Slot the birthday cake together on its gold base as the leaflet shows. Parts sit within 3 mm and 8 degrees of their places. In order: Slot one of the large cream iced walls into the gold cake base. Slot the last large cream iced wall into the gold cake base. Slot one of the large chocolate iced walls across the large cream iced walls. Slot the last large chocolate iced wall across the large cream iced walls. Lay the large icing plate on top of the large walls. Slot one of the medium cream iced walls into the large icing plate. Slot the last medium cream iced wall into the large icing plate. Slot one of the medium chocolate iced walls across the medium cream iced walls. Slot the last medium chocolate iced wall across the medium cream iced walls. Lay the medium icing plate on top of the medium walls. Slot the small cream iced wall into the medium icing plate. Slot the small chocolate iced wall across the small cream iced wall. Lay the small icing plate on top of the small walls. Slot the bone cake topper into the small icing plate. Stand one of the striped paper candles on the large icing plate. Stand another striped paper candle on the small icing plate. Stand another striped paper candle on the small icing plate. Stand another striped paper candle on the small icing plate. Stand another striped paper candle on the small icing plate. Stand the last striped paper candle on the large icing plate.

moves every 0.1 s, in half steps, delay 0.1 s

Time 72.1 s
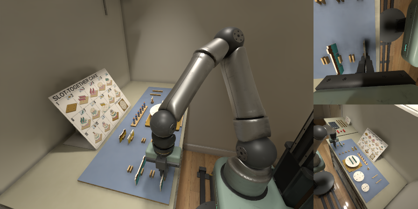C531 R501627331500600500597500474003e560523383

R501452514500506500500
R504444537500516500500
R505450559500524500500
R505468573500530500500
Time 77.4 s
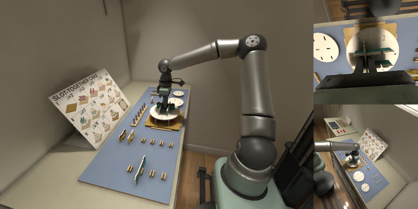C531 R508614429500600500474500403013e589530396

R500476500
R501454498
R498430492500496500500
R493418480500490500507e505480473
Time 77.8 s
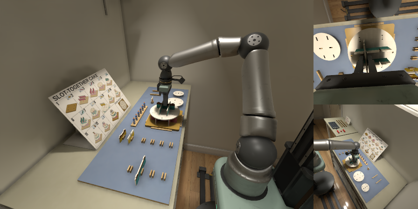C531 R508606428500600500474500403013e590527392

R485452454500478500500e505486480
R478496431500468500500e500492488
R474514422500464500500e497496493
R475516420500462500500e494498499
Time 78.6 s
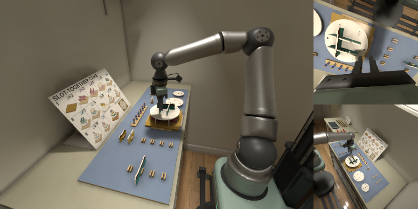C531 R499602400500600500522500402020e587525389

R477514426499464502500
R477514428500462500500e476508513
R478514431500462500500e470510515
R479514429498464499500e466508510
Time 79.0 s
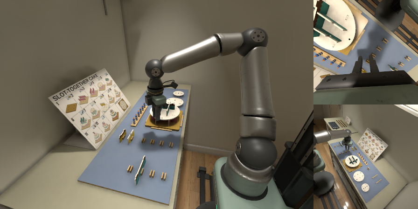C531 R494605383499600500549501413020e581526391

R478514427498464499500e461506507
R477516428500464500500e456508507
R476514430500464500500
R476514427500464500500
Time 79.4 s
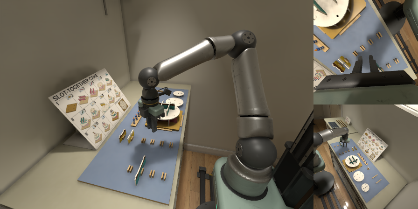C531 R489609367500600500571500430020e572527392

R477516426500464500500
R476516423497462501500
R475516425497462501500
R477516426500464500500e436514494
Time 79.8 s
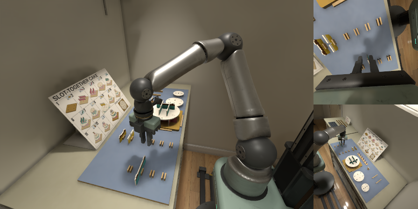C531 R484612350500600499589500454020e559529391

R480524432500470500500e437516493
R483530446500476500500e447514492
R491530469500486500500
R495524488
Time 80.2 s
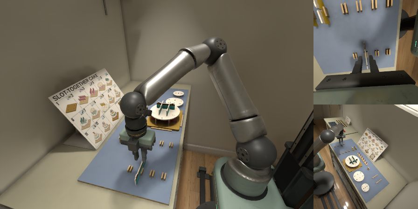C531 R480618337500600500597500474020e547532390

R498514499
R500504500
hold
hold
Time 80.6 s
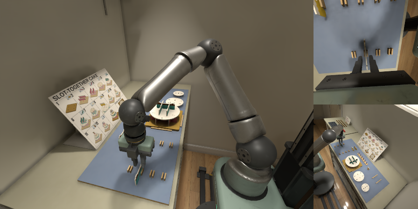C531 R479620336500600500597500474020e546532390

R500516500
R502532501
R502532501
R502524501
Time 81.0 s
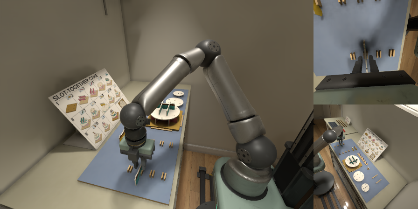C531 R480625336500600500597500474020e545534390

R500514500
hold
R500500500
R500500500499498502480
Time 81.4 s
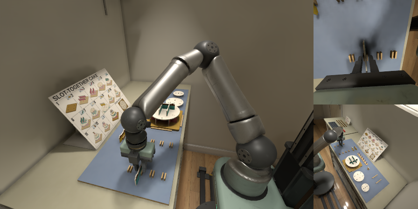C531 R480627336500600500597500474020e544534390

R500500500
R500500500500500500500
hold
R500496500
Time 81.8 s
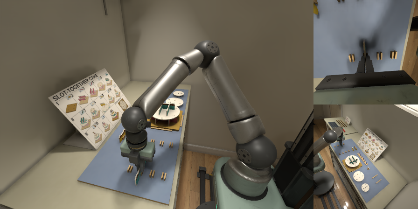C531 R480627336500600499597500475003e544534390

R499480502
R501460505500502500500e519492500
R507450523500512500500e537484504
R514450543500522500500e555480505
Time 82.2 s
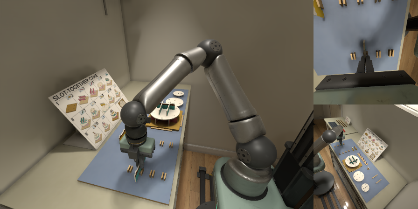C531 R480620339500600499596500471003e549532390

R519462558500530500500e560482505
R521476563500534500500e558486504
R522484564501536498500e554488504
R521486563501536498500
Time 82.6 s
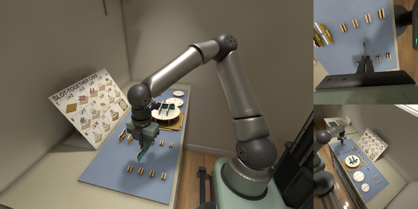C531 R485613352500600500585500448003e562528392

R519486562500534500500
R519484562500534500500
R520484561500536500500
R518486560501536498500
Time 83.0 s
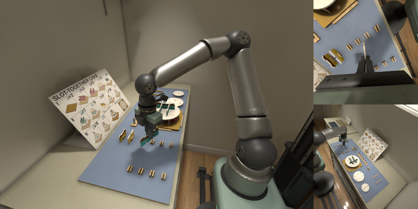C531 R489610366500600499568500426003e573526391

R518486560501534498500
R520486561500534500500
R520486561500534500500e534496494
R518486560500534500500e526496495
